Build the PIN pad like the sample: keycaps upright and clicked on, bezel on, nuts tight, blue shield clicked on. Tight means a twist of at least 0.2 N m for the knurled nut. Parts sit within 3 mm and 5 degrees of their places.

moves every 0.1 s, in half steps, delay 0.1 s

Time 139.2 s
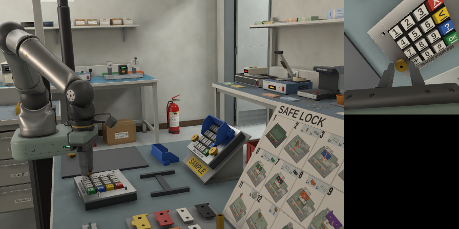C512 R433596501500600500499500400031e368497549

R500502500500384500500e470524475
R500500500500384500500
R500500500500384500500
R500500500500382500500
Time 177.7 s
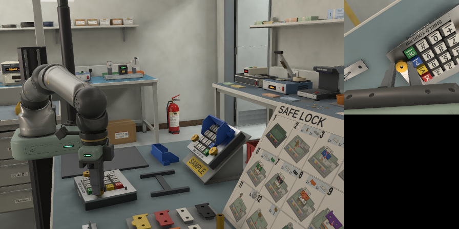C512 R448596467500600500521500598024e397531541

R501500498500550500500
R501500498500524500500
hold
hold
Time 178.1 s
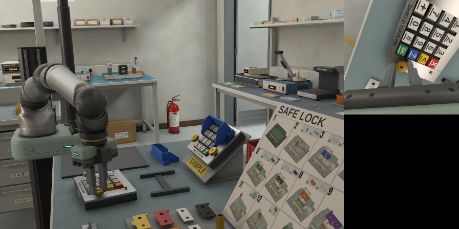C512 R448596467500600500562500578024e398530542

R501500498500498500514
R501500498500498500507
R500500500
hold
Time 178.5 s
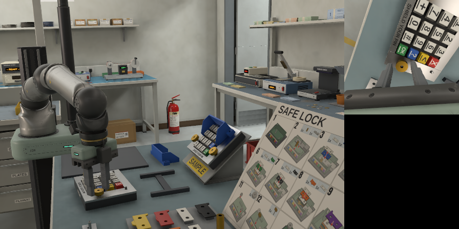C512 R448596466500600500562500578032e398531542

R500500500500498500500
R500500500500460500500
R500500500500412500500
R500500500500388500500
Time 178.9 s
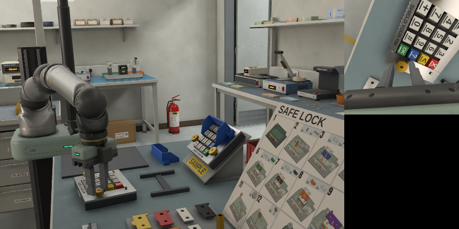C512 R448596467500600500552500585031e398530542

R500500500500384500500
R500500500500384500500
R500500500500384500500
R500500500500382500500
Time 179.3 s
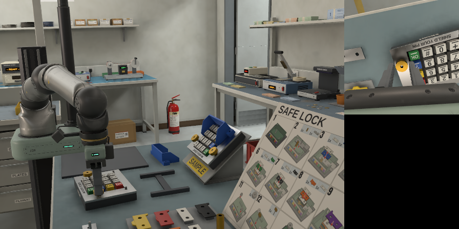C512 R448596467500600500468500595031e397531541

R500500500500382500500e490506492
R500502500500384500500
R500502500500384500500
R501500503500384500500
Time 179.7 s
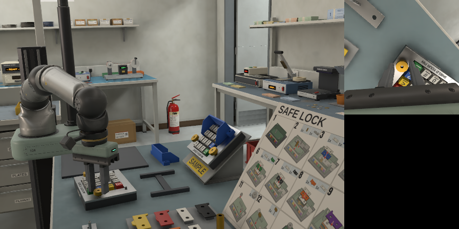C512 R448596466500600500406500534031e395531540

R500498500500382500500
R498498499500382500500
R500500500499384502500
R500500500499384502500
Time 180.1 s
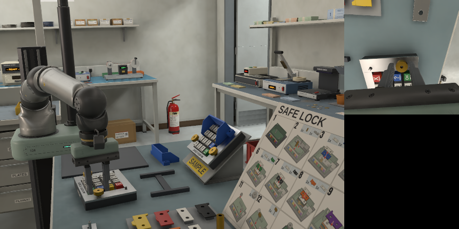C512 R448596467501600500415500447031e393532539

R500500500500384500500
R498500499500384500500
R500500500500382500500
R502502501500382500500e492512491
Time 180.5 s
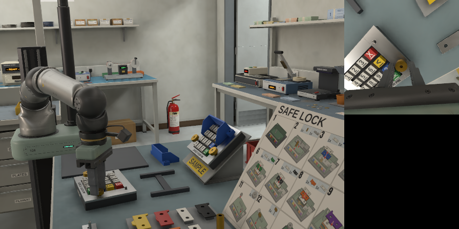C512 R448596466500600500487500401031e393533538

R500502500500384500500
R498500499500384500500
R502498501500382500500
R500500500500382500500
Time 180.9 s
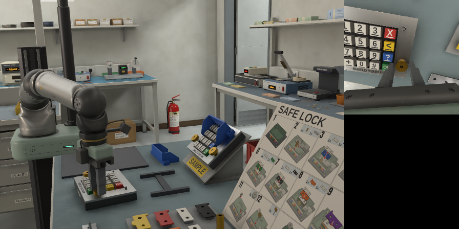C512 R448596467500600500570500428031e391534537

R500502500500386500500
R500500500498414499500
R500500500500450500481
R500498500500476500500
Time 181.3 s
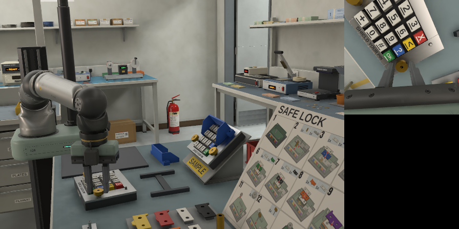C512 R448596467500600500600500501031e391535537

hold
hold
R500502500500504500500
R500502500500540500500
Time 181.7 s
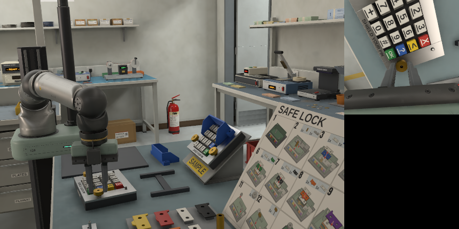C512 R448596467500600500599500511024e391535537

R500502500500588500500
R500502500500612500500
R500502500500616500500
R500502500500616500500
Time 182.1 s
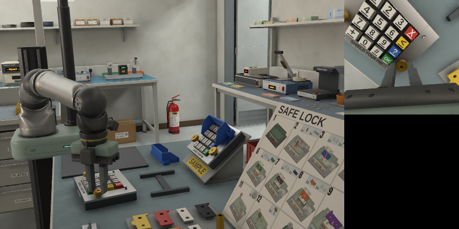C512 R448596467500600500590500457024e391534537

R500502500500618500500e503500499
R500502500500618500500
R500502500500616500500
R500502500500616500500
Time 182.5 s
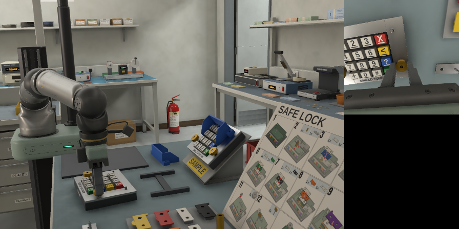C512 R448596467500600500523500403024e392533538

R500502500500618500500
R500502500500618500500
R500502500500616500500
R500502500500616500500
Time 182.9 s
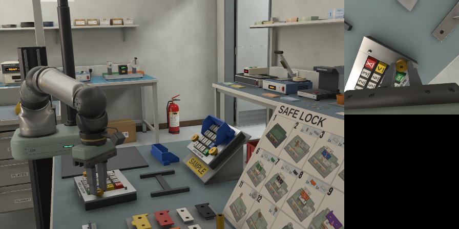C512 R448596467500600500438500421024e393532539

R500502500500618500500e504502499
R500502500500618500500
R500502500500618500500
R500502500500616500500
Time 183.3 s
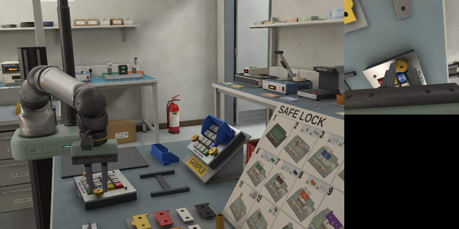C512 R448596467500600500400500499024e394532539

R500502500500616500500
R501502498500618500500
R501502498500618500500
R500502500500616500500
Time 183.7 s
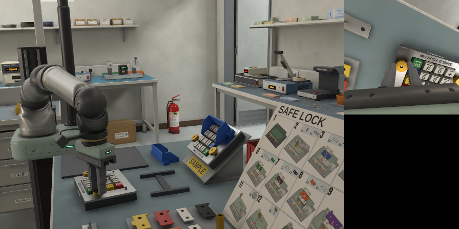C512 R448596467500600500437500578024e396531540

R500502500500616500500
R500502500500618500500e500498500
R500502500500616500500
R500502500500586500500
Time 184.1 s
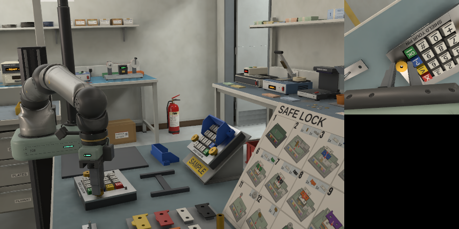C512 R448596467500600500521500598024e397531541

R500502500500550500500
R500502500500524500500
hold
hold
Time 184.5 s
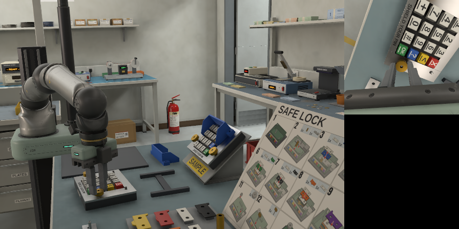C512 R448596467500600500562500578024e397530542

R500500500500500500514
R500500500500500500507
hold
hold
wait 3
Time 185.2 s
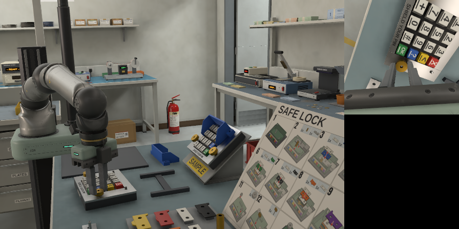C512 R448596467500600500563500578030e397530542

hold
R500500500500496500500
R500500500500458500500
R500500500500412500500
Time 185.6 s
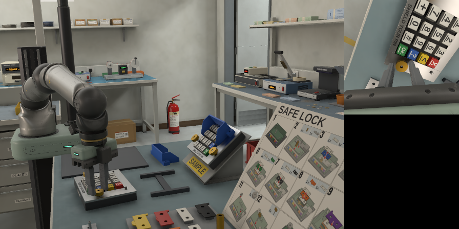C512 R448596467500600500558500581031e397530542

R501500498500390500500
R500500500500384500500
R500502500500384500500
R500500500500384500500
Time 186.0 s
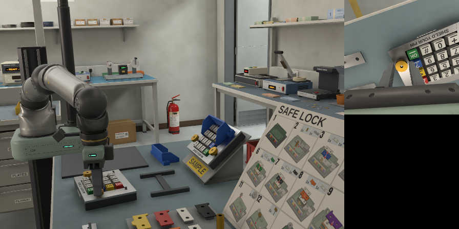C512 R448596467500600500479500598031e397531541

R500502500500382500500
R500500500500382500500
R500500500500384500500
R500500500500384500500
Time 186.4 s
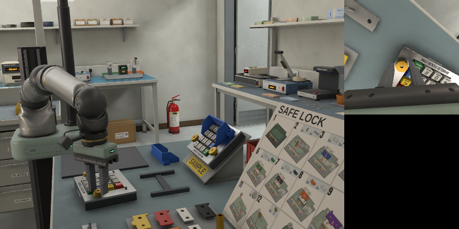C512 R448597467500600500410500544031e396531540

R498500499500384500500e488506492
R500500500500382500500
R500500500500382500500
R500500500500382500500
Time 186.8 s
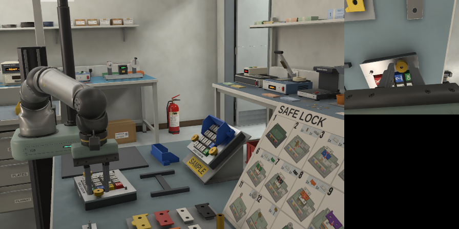C512 R448596466500600500409500458031e394532539

R500500500500384500500
R500500500500384500500
R499500502500382500500
R500502500500382500500
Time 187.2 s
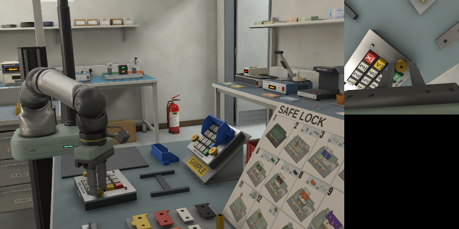C512 R448596467500600500477500403031e393533538

R500500500499384502500
R500498500500384500500
R500500500500384500500
R499500497498384499500e490504492
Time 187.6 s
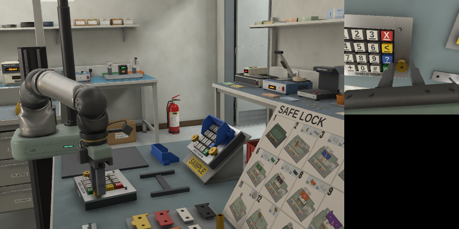C512 R448596467500600501561501421031e392534538

R500500500500382500500
R500500500500384500500
R502502501500414500500
R500500500500450500481
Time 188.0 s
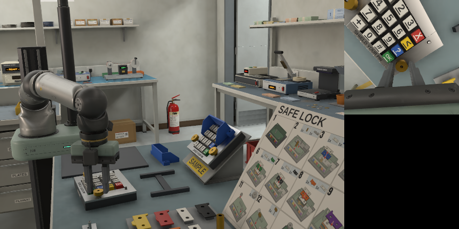C512 R448596467500600500600500495031e391535537

R500500500500476500500
hold
hold
R500500500500504500500
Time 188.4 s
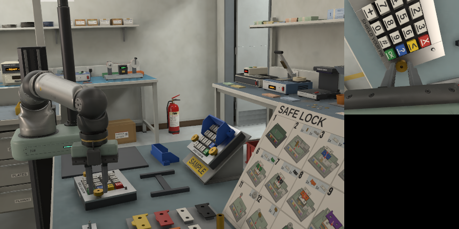C512 R448597467500600500599500511024e391535537

R500500500500540500500
R500500500500588500500
R500500500500612500500
R500500500500616500500
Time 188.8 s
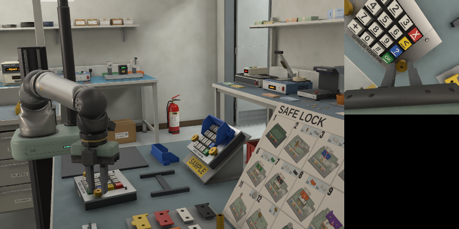C512 R448597467500600500595500467024e391535537

R500500500500616500500
R500500500500618500500e500498500
R500500500500618500500
R500500500500618500500
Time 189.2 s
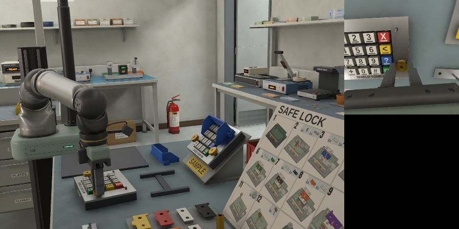C512 R448597467500600500534500406024e392534538

R500500500500616500500
R500500500500616500500
R500500500500618500500
R500500500500618500500
